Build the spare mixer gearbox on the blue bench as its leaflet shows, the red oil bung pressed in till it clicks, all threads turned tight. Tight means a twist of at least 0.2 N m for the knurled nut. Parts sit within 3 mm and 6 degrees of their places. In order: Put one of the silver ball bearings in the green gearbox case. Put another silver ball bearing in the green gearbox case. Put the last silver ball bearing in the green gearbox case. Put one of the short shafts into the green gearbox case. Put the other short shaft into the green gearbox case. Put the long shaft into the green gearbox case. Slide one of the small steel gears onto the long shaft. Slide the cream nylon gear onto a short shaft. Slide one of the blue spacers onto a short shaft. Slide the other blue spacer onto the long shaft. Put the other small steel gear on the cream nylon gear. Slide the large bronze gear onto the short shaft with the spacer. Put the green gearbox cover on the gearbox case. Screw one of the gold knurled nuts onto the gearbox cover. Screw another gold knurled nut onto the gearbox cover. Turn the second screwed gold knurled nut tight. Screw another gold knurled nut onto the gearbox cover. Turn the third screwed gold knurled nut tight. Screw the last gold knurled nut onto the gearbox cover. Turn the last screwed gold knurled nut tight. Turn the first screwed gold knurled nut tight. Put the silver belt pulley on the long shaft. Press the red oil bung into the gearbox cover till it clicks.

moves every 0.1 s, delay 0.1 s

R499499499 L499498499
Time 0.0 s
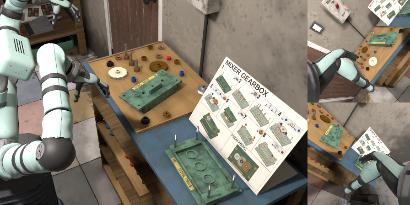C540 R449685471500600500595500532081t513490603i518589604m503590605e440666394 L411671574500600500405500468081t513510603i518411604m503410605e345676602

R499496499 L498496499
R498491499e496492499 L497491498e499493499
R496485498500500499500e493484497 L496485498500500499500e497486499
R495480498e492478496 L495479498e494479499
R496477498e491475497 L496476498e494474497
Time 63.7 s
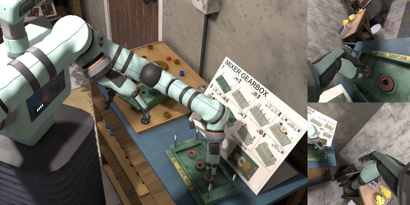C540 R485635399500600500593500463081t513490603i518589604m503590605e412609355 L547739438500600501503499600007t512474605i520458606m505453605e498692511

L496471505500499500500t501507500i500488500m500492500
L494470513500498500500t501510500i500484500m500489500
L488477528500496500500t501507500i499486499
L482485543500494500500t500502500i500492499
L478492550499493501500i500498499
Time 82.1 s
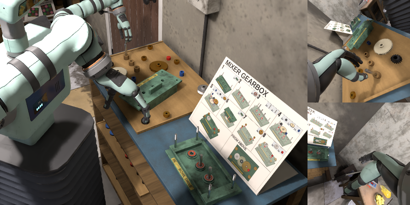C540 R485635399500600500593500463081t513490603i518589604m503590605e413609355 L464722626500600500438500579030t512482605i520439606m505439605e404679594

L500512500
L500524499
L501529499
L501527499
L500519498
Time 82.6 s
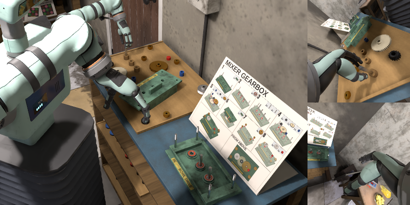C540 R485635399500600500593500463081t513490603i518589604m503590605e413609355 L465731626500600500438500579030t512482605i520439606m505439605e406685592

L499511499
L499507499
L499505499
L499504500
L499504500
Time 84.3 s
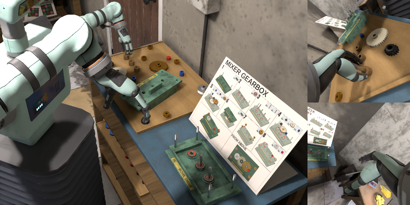C540 R485635399500600500593500463081t513490603i518589604m503590605e413609355 L465740626500600500438500579030t512482605i520440606m505440605e407690590

Li500507500m500505500
Lt500492499i500507499m500505500
Lt500493499i500507499m500505499
Li500507500m500505500
Lt500495500m500505500
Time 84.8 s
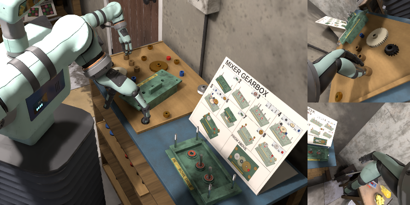C540 R485635399500600500593500463081t513490603i518589604m503590605e413609355 L465740626500600500438500579009t513470605i521451605m505447605e407690590

Lt500501500i499501500m500505500
Lm500505500
Lt501495498i499504499m500501499
L500498500t501492498
L500491499
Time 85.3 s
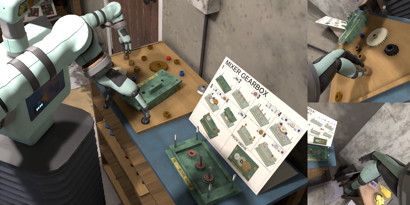C540 R485635399500600500593500463081t513490603i518589604m503590605e413609355 L465740626500600500438500579006t513471605i520453606m505451605e407690590

L499483498
L500478496m500502499
L502475492t501495499
L507477481500501500500i499505498
L512480470e489499497
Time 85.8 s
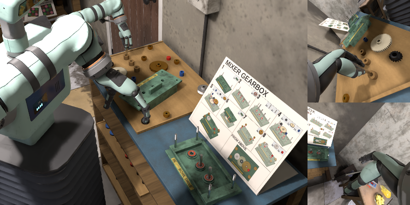C540 R485635399500600500593500463081t513490603i518589604m503590605e413609355 L466731623500600501438499579005t512469605i521453606m505450605e404686592

L516483460500501500500t501494498
L519486454499502499500
L521488451
L520490451499501500500
L520491451499501500500
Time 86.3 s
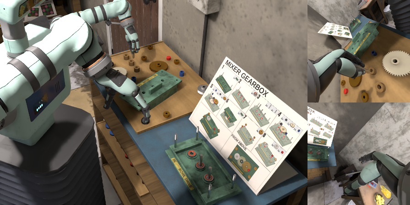C540 R485635399500600500593500463081t513490603i518589604m503590605e413609355 L476723600500600501440499580004t512469605i521454606m505450605e400686590

L520491450499502499500
L520490450499502499500e513507501
L521490450
L521491450499501500500
L520491451499502500500
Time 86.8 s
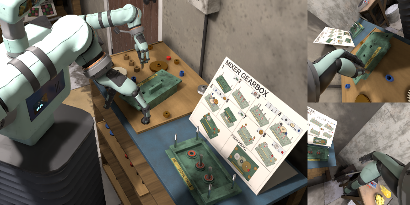C540 R485635399500600500593500463081t513490603i518589604m503590605e413609355 L488719573500600501442499582004t512469605i521454606m505450605e405688591

L520491450
L521491450499501499500
L521490451e537501503
L520490451499502499500e542500501
L520490451e544496500
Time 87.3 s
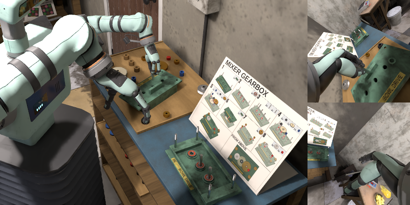C540 R486635399500600500593500463081t513490603i518589604m503590605e413609355 L500716546499600501444499583004t512469605i521454606m505450605e422686594

L520490451499501499500e548492497
L520490450500501499500e551490494
L520490451500502499500
L521490451
L521490451499501499500e552495479
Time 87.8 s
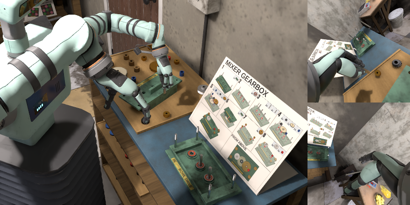C540 R486635399500600500593500463081t513490603i518589604m503590605e413609355 L512712519499600502447498585004t512469605i521454606m505450605e450681592

L521489451498501499500e550503472
L521489450498501499500e548507467
L520490450499501499500e545510462
L520492451499502499500
L521497451
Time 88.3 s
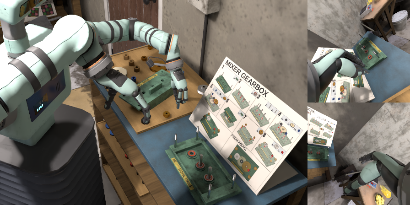C540 R486635399500600500593500463081t513490603i518589604m503590605e413609355 L524708492499600501449499586004t512469605i521454606m505450605e477681577

L521504451500501498500
L518514455500501498500
L516525461499501499500
L512535472499501499500
L507541483e494529479
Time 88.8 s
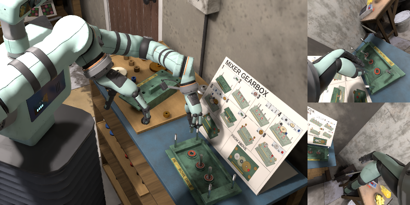C540 R486635399500600500593500463081t513490603i518589604m503590605e413609355 L535717469499600501451499587004t512469605i521454606m505450605e492689554

L503536492500501498500
L500526497
L499513499
hold
hold
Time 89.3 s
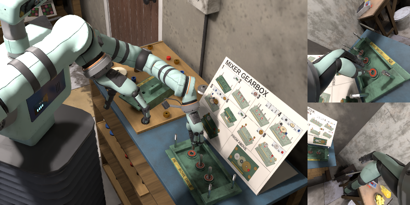C540 R485635399500600500593500463081t513490603i518589604m503590605e412609355 L536731465500600501452499588004t512469605i521454606m505450605e489700548

hold
L497504499
L495509499
L496508499
L498506500
L499504500
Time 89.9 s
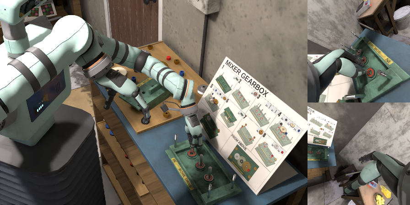C540 R485635399500600500593500463081t513490603i518589604m503590605e413609355 L535735465500600501452499588004t512469605i521454606m505450605e487701547

L499503500
L499502500
L499501501
L500501501
L501502501
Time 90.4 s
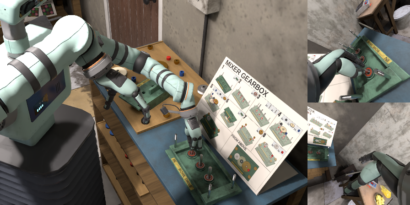C540 R485635399500600500593500463081t513490603i518589604m503590605e413609355 L535737465500600501452499588004t512469605i521454606m505450605e487703547

L500502501
L499501501
hold
hold
hold
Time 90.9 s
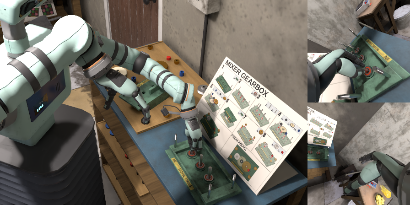C540 R485635399500600500593500463081t513490603i518589604m503590605e413609355 L535739465500600501452500588004t512469605i521454606m505450605e486703547

hold
hold
L499499501
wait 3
Lt501497499i500501499
L499498500t500501500i500501500m500501500
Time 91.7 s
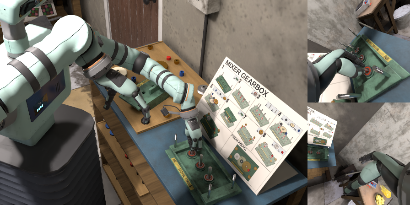C540 R485635399500600500593500463081t513490603i518589604m503590605e413609355 L535739465500600501452500588004t512469605i521454606m505450605e486703547

Li500499500m500499500
L499496500t500501500i500498500m500498500
L499488500t500502500i500497500m500497500
L499479500t500503500i500497500m500497500
L499473500t500508500i499490500m500492500
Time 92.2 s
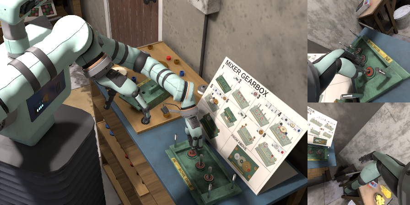C540 R485635399500600500593500463081t513490603i518589604m503590605e413609355 L535736465501600501452500588009t512471605i521451606m505448605e487702547

L498469501500501500500t501510500i499489500m500490500
L494465505500505501500m500493500
L488463511500510501500m500498500
L478476522500514500500e494489523
L468492532500517500500e483497532
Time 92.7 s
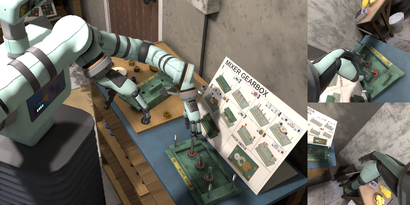C540 R486635399500600500593500463081t513490603i518589604m503590605e413609355 L532719469501600501462500592029t513481605i520440606m505439605e491693552

L464504537500519501500e477499536
L464511537500519501500e474500534
L464514536500519501500e472500531
L464516535500520501500e472499529
L465517535501519501500e471498527
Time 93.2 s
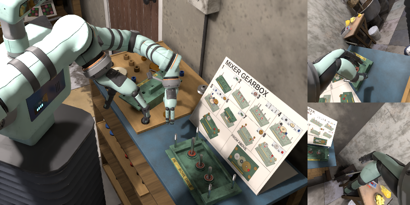C540 R485635399500600500593500463081t513490603i518589604m503590605e413609355 L513723488501600500496500600030t513482605i520440606m505439605e477692570

L465517534501519501500e471497524
L465517534501519501500e471496522
L467516533501518501500e472496519
L473513527500515501500
L480509519500511501500
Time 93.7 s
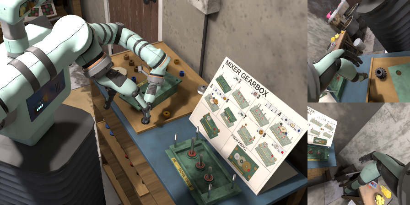C540 R485635399500600500593500463081t513490603i518589604m503590605e413609355 L495732506501600500530500595030t513482605i520440606m505439605e461691584

L489504510501506501500
L496501503
hold
hold
L500509501t500502500i500498500m500498500
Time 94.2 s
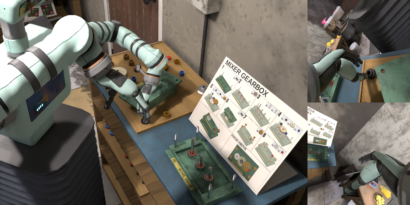C540 R486635399500600500593500463081t513490603i518589604m503590605e413609355 L491735510500600500537500593030t513482605i520440606m505439605e456689586

L501518501t500503500i500497500m500497500
L501519500t500503500
L500516500
L499511500
L499506500
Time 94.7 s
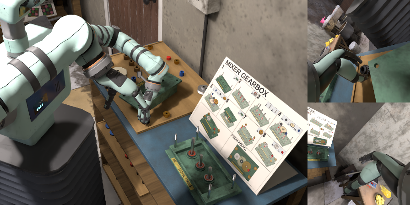C540 R486635399500600500593500463081t513490603i518589604m503590605e413609355 L492744510500600500537500593035t513484605i520437606m505437605e455694584

hold
hold
hold
Lt500494500i500506500m500505500
hold
Lt500494500i500506500m500505500
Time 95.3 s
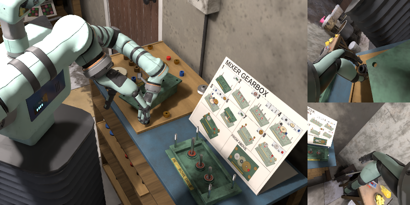C540 R485635399500600500593500463081t513490603i518589604m503590605e413609355 L492745510500600501537500593030t513482605i520440606m505439605e454695584

Lt500495500i500507500m500505500
Lt500495500i500506500m500505500
Lt500496500i500507500m500505500
Lt500499500i500502500m500505500
Lt500496499i499503499m500501499
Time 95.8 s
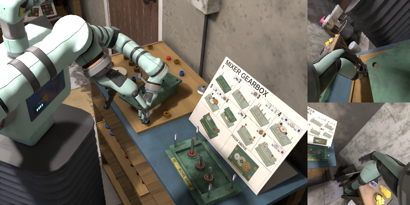C540 R485635399500600500593500463081t513490603i518589604m503590605e413609355 L492745510500600501537500593018t513477605i521447606m505446606e454695584

Lt501490497i499505498m500503498
Lt501484495i499508497m500505497
L499494500t501484495m500506498
L499486499i498509497m500507498
L500479498500499500500t502485495
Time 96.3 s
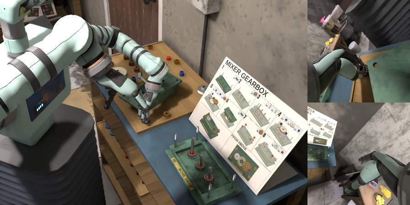C540 R486635399500600500593500463081t513490603i518589604m503590605e413609355 L492743510500600501537500593015t512475604i521448606m505446605e455695584

L501473497500498500500
L505467493500498500500e513486501
L510462487500498500500
L517462481500497500500
L524466474500497500500
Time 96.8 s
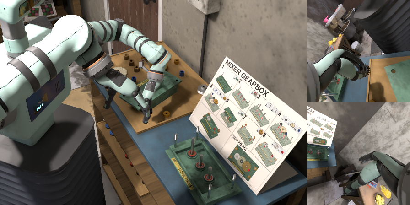C540 R485635399500600500593500463081t513490603i518589604m503590605e413609355 L496727506500600501534499594015t513475604i520448606m506446605e461687585

L528471469499497500500
L531476466499496500500
L532481464499496500500e536505464
L533485464500497499500
L534488464500497499500
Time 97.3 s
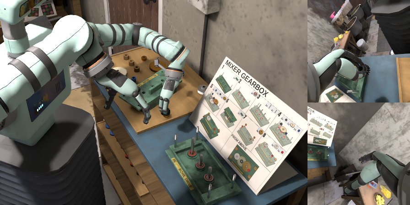C540 R486635399500600500593500463081t513490603i518589604m503590605e413609355 L513714488499600501528500596015t513475604i520448606m506446605e482684571

L534489463499496499500
L533491463499496499500
L532493464500497499500
L526498471500497499500
L516505481
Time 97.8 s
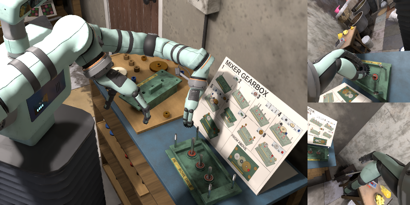C540 R486635399500600500593500463081t513490603i518589604m503590605e413609355 L532710469498600501522499598015t513475604i520448606m506446605e497683549

L508507491499499498500
L502504498
hold
hold
hold
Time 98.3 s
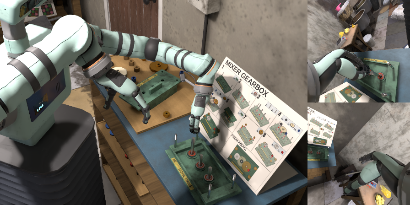C540 R485635399500600500593500463081t513490603i518589604m503590605e412609355 L536712465500600500521500598015t513475604i520448606m506446605e499684542

L498510499
L497520499
L498518500
L499510501
L499506501
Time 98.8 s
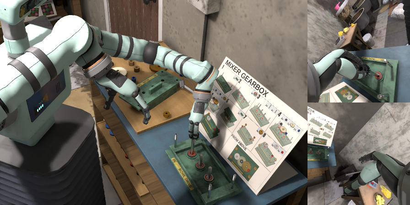C540 R486635399500600500593500463081t513490603i518589604m503590605e413609355 L535719465500600500521500598015t513475604i520448606m506446605e497688542

L498505500
L498504500
L499504500m499508496
hold
hold
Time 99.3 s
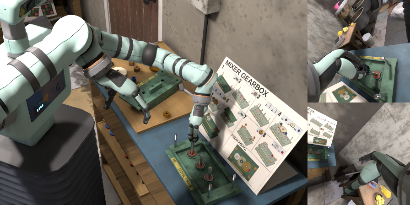C540 R485635399500600500593500463081t513490603i518589604m503590605e412609355 L535723465500600500521500598015t513475604i520448606m505447605e496690542

hold
L499504500
L499511500
L499517501m500506497
L499521501
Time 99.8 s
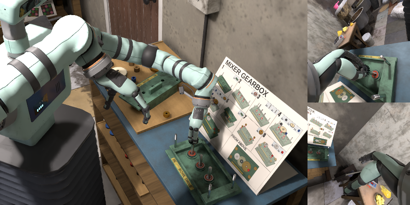C540 R485635399500600500593500463081t513490603i518589604m503590605e412609355 L535727465500600500521500598015t513475604i520448606m505447605e496691542

L498523500e493515493
L499524500
L499518500
L499512501
L499507500
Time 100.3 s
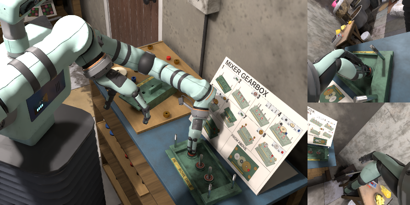C540 R485635399500600500593500463081t513490603i518589604m503590605e412609355 L535739465500600500521500598015t513475604i520448606m505447604e492698539

L499504500
L499502501
hold
hold
hold
L499499500t501489497i499507498m500505498
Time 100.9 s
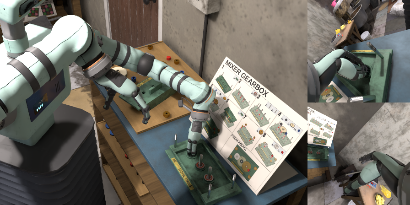C540 R485635399500600500593500463081t513490603i518589604m503590605e413609355 L535741465500600500521500598015t513475604i520448606m505447604e492699539

Lt500496499i500502499m500502499
Lt500501500i500499500m500499500
L499498501t500501500i500498500
Lt500501500i500498500m500498500
L499497500t500502500i500498500m500498500
L499488500t500506500i500493500m500494500
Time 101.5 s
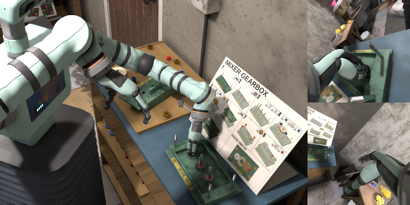C540 R486635399500600500593500463081t513490603i518589604m503590605e413609355 L535741465500600500521500598019t513477604i520446606m505445605e492699539

L499479500t500508500i500491500m500492500
L499474500t500506500
L498470500m501497501
L498464502500499500500
L496458505
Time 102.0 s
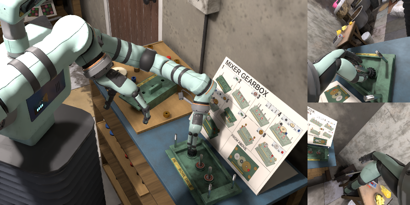C540 R485635399500600500593500463081t513490603i518589604m503590605e412609355 L535730465500600500521500598035t513484604i520437606m505437605e494694541

L487462519500497501500
L479469533500496501500
L473480542500495500500
L471488546500495501500
L470494548500496501500e470491547
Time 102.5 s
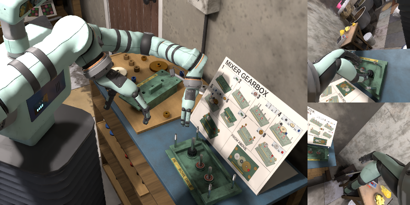C540 R485635399500600500593500463081t513490603i518589604m503590605e412609355 L527713478501600500514499599036t513485604i520436606m506437606e491685558

L470497547500496501500e465490545
L471499547500495502500e461485543
L471499547501495501500e457481541
L470499547501495501500e454482536
L469499547501495501500
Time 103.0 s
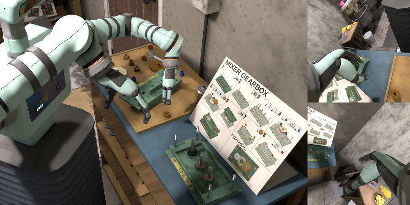C540 R486635399500600500593500463081t513490603i518589604m503590605e413609355 L511711504501600500505500600036t513485604i520436606m506437606e470677583

L470500547500496501500
L470500546500496501500
L470499547501495501500e442508514
L470499547502495501500
L470499547502495501500
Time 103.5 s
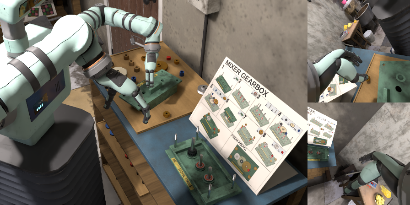C540 R485635399500600500593500463081t513490603i518589604m503590605e413609355 L495711529501600499495501600036t513485604i520436606m506437606e439676596

L470499547501495501500
L471499548501495501500
L471500548501495501500
L470500547501495501500
L469500548501495500500e460502488
